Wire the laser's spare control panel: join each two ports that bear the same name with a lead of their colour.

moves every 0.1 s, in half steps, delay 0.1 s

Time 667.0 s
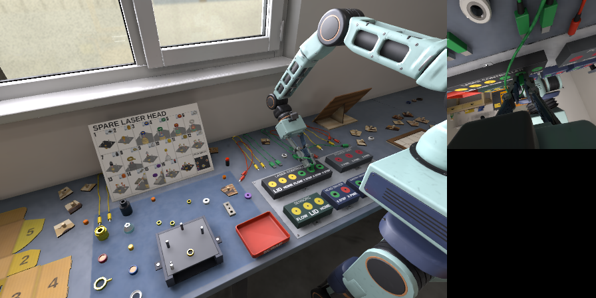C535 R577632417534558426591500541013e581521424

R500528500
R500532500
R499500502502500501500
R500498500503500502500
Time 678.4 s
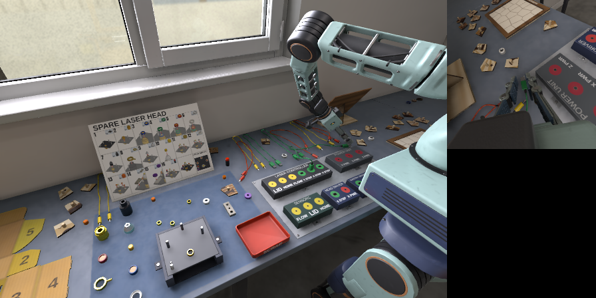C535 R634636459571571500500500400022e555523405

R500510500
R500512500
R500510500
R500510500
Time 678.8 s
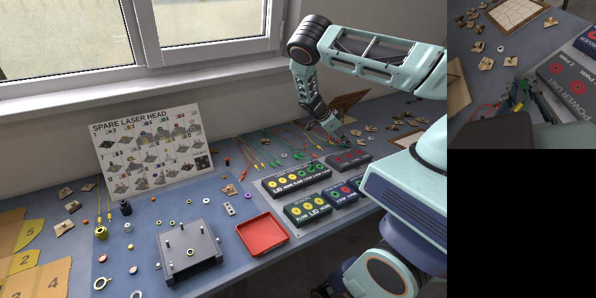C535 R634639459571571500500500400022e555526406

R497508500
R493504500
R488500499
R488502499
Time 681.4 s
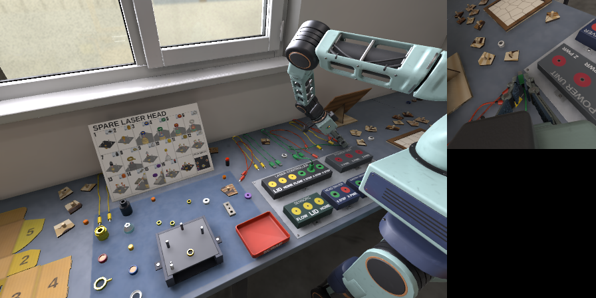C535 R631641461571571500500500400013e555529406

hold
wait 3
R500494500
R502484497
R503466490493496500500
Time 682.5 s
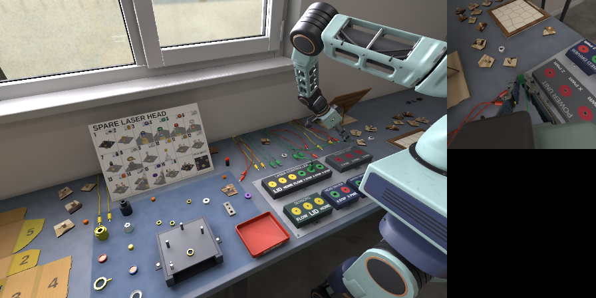C535 R632632456569572494509482402013e558517406

R517468420406454525500
R518482416409452535500
R517492410410450543500
R515500409416452552500
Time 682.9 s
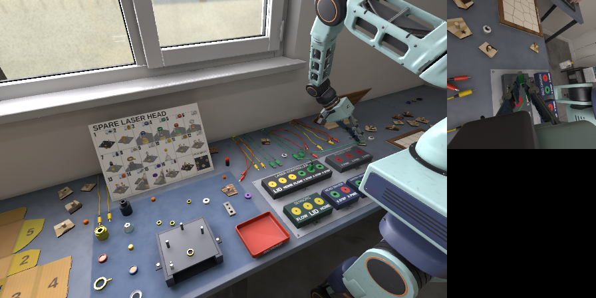C535 R635624440563572469547434442013e574502413

R515502409420452560500
R514502411427450568500
R512502417436452572500
R510506433449458569500
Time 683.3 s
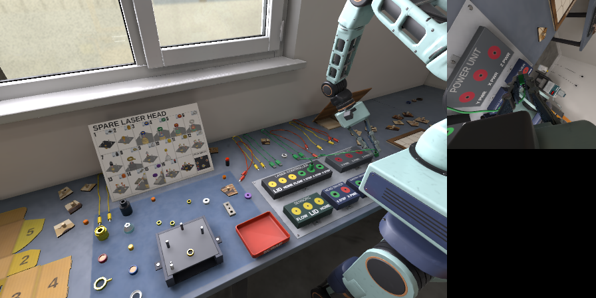C535 R638624421547571448585448506013e596495420

R507510450463466560500
R504514468477478540500
R503516482488488523500
R500512493494496511500
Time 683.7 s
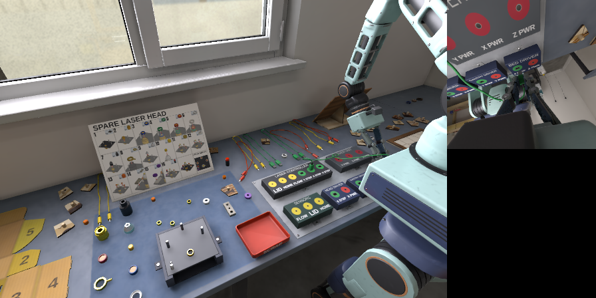C535 R640626409530571437592495538013e615494423

R500506500
R500502500500500500500
hold
hold
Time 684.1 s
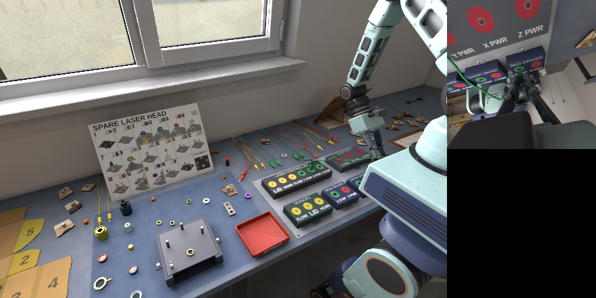C535 R640627408528571436592500540013e617495424

R500502500
R499504502
R497508500
R497510500
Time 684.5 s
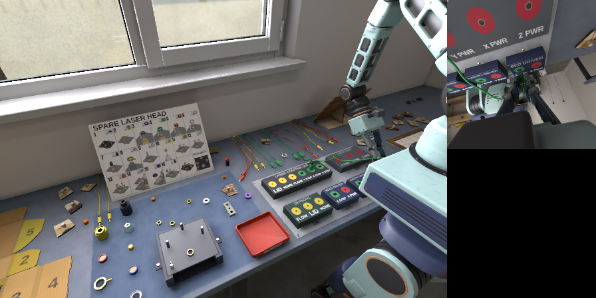C535 R640628408528571436592500540013e617496424

R500510500
R502510501
R500512500
R498512499
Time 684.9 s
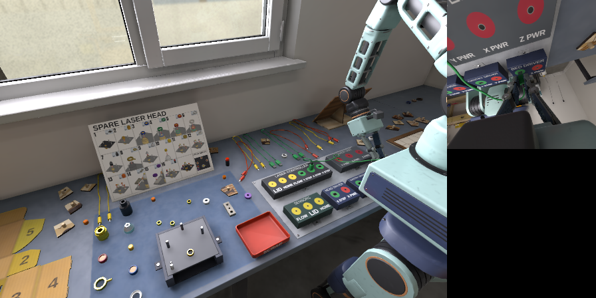C535 R640630408528571435592500540013e616497425

R498516499
R500520497
R500526497503500502500
R500530497
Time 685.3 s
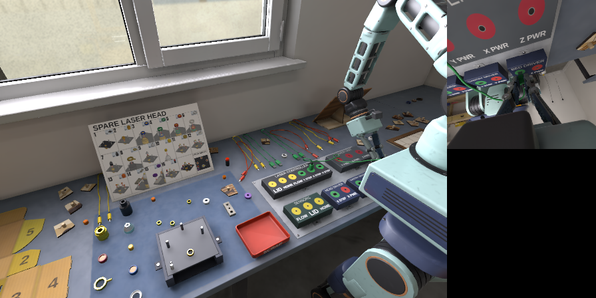C535 R640630409529570434591500540013e616499426

R500500500502500501500
hold
hold
hold
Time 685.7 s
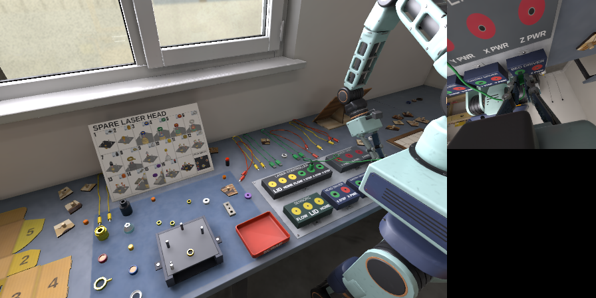C535 R640630409529570435591500541013e616499425

R500502500502500501500
hold
R498502499
R498506499502500501500
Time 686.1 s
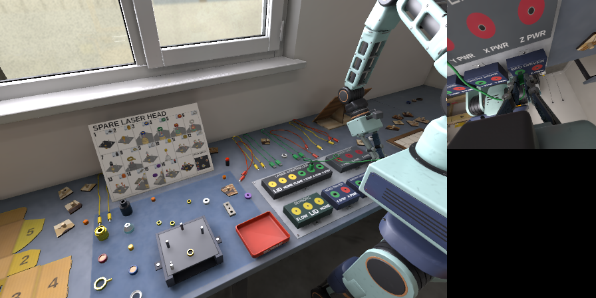C535 R640630409529570435591500541013e616498425

R498510499
hold
hold
R500504497
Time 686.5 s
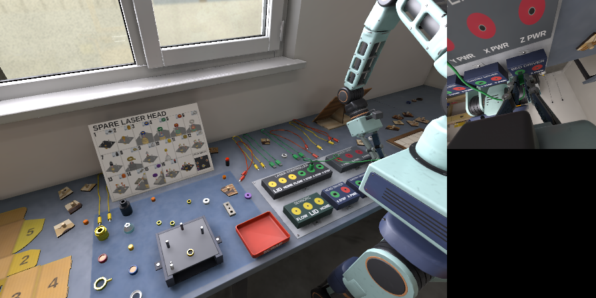C535 R640630409529570435591500541013e616498425

R500498497
R497496498
hold
R497500498
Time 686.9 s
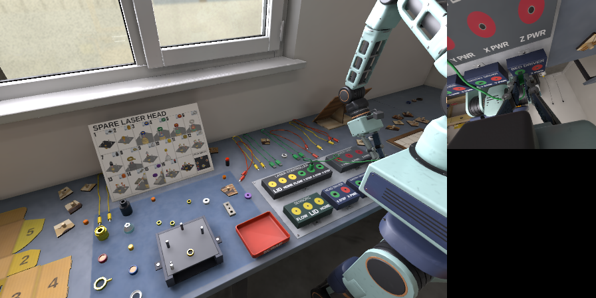C535 R640630408529571436591500541013e616497425

R497502498
R497506498
R497510498
R497510498
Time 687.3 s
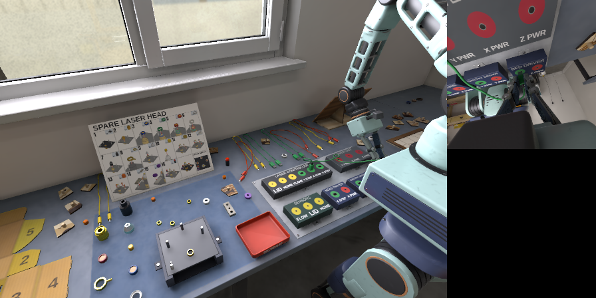C535 R640630408529571436591500541013e616498425

hold
hold
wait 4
R497510498
R497514498
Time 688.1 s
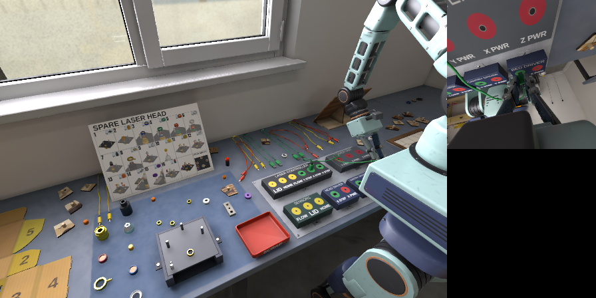C535 R640630408529571435591499541013e615498425

R497518498
R497518498
R497522498
R498524496
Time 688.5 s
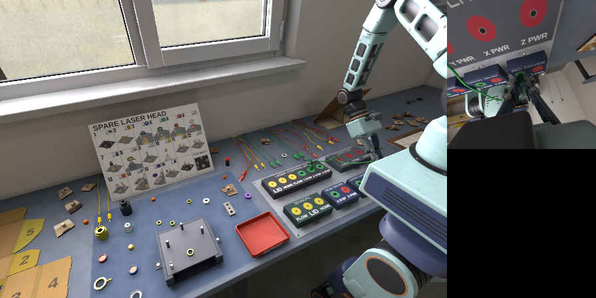C535 R640631409530570435591499541013e615500426

R498528496
R498530496505502504500
R498530496
R498532496
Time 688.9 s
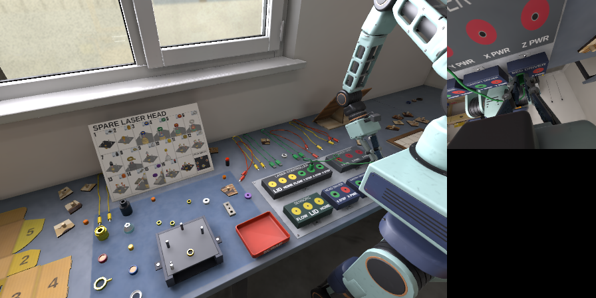C535 R640632409530569434591499541013e615501427

R502500501500500500500
hold
hold
hold
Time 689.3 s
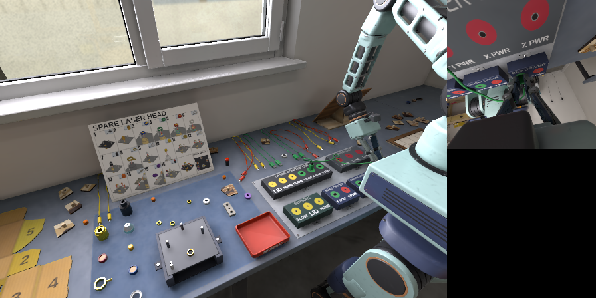C535 R640632409530569434591499541013e615501427

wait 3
R499498502
hold
hold
R500500500
hold
hold
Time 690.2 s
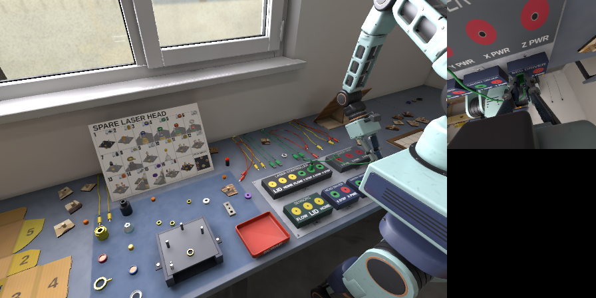C535 R640632409530569435591499541013e615501427

hold
R500500500500500500511
hold
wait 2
R498498503
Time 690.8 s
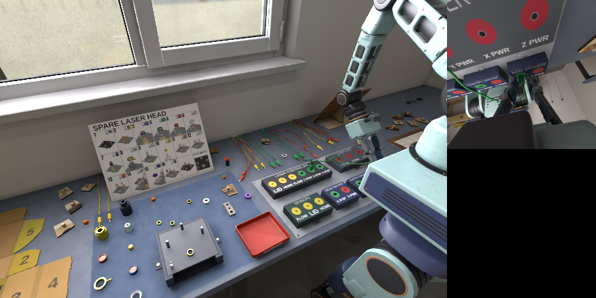C535 R640632409530569435591499541024e615501427

R496488509
R486472515
R476454519
R460436520
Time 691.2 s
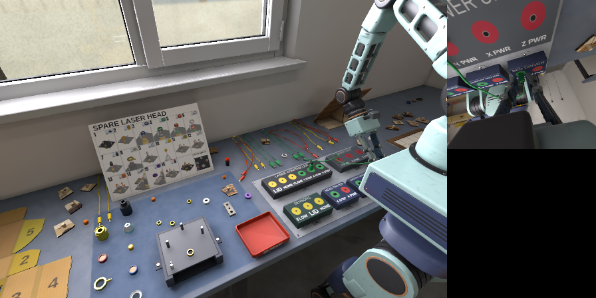C535 R638629410530569435591499541024e614499425

R438420519
R416418515
R395436514499500502500
R381464516
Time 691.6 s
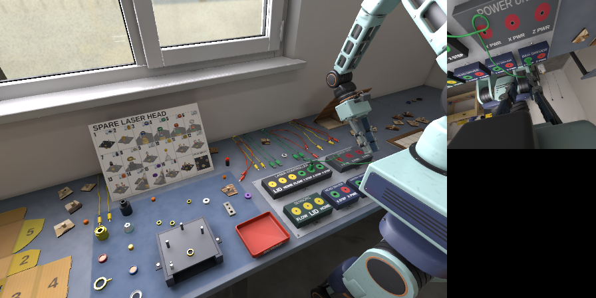C535 R626613415530570435591499541024e609488418

R374486515
R369504515
R375524514
R389546512500502503500
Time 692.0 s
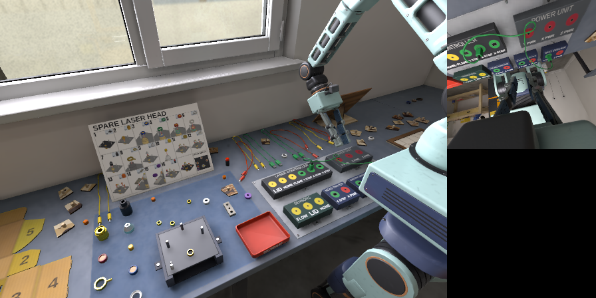C535 R602608418530570435591499541024e598489416

R411568506
R436580499
R464576491502500501500
R488560486
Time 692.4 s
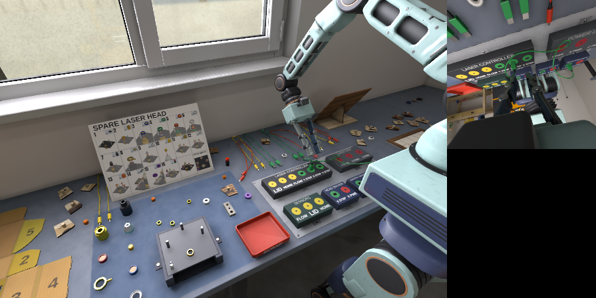C535 R579621420529570435591500541024e587503421

R501542486
R503528490
R505522496
hold
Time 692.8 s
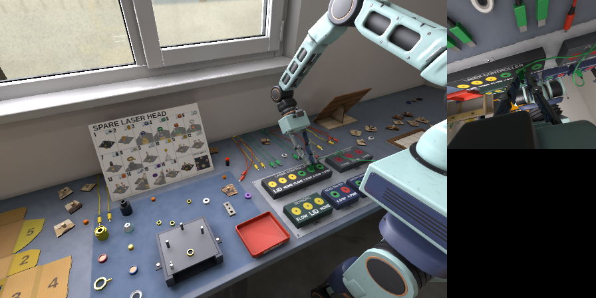C535 R577629417529569434591500541023e585509422

R507514500
hold
hold
hold
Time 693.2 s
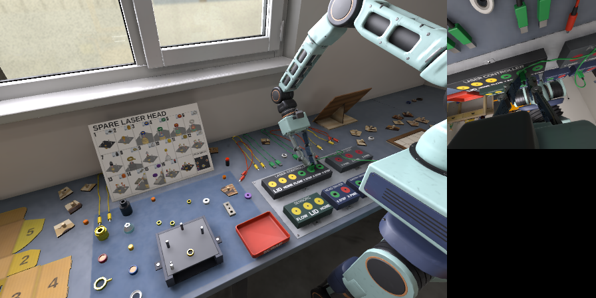C535 R577630417529570434591500541023e585509423

R507510500504500501490
R507510500503500500490
R507510500503500500490
hold
hold
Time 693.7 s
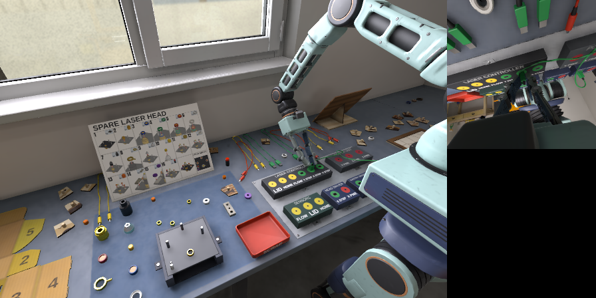C535 R577630416529570435592500540021e585509422

R506512499503498500490
R505514496503498500490
R504514495503500500493
R504514495502500501493
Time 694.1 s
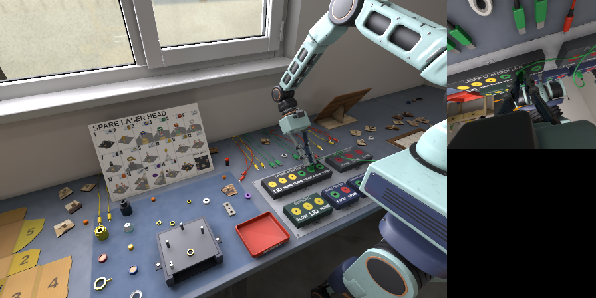C535 R577630417529570435591500540014e585509422

R504514495502500501493
hold
hold
R504518495
R504520495
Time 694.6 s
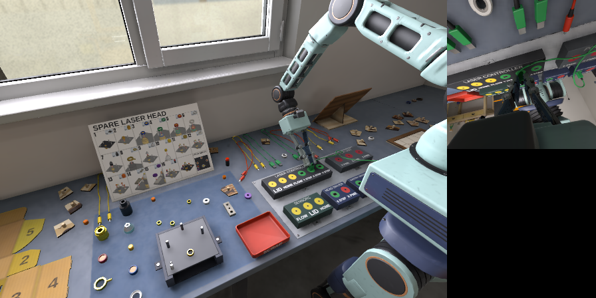C535 R577630417529570435591500540013e585509423

R504524495
R504526495
R504530495503500500500
R504532495
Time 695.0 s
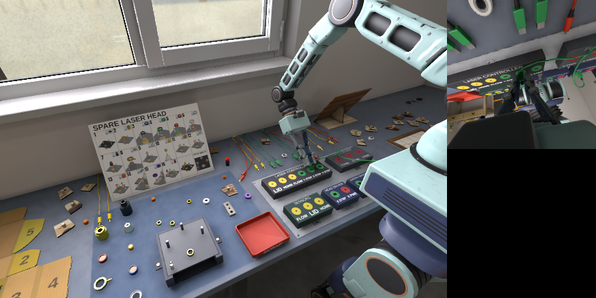C535 R577630417529570434591501541013e585509423

R504534495
R505538494
R505540494
R505542494
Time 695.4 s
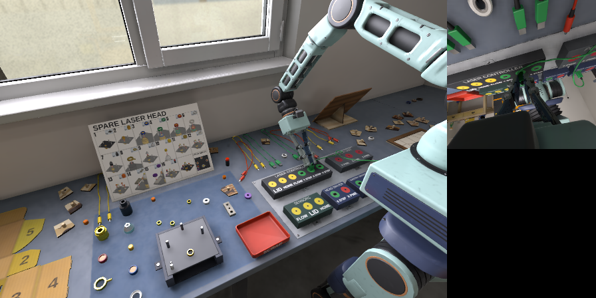C535 R577630417529569434591501541013e585511423

hold
hold
R503532492
R503524492
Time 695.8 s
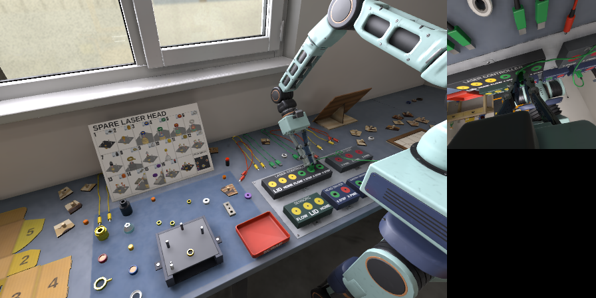C535 R577630417529568433591501541013e585511423

R503522492
hold
hold
R504510498504500501510
R504500501
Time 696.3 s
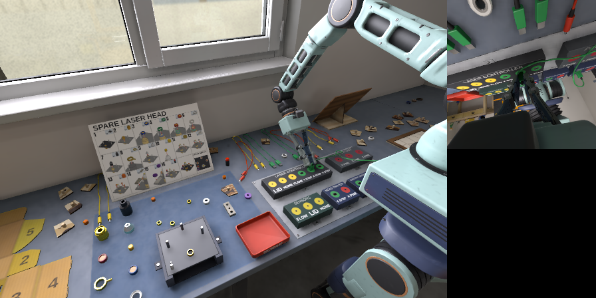C535 R577630417529569434591500541013e585510423

R503492500
R499488502502498501500
R494490508494490508500
R490494517486478519500
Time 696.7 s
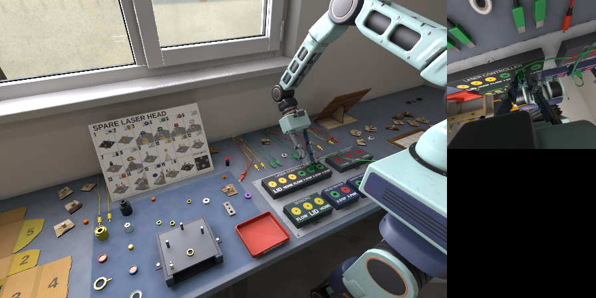C535 R577629417529570435591500541023e585508422

R489496524475460536500
R487496528467446550500
R492496531460438560500
R495498534457436565500
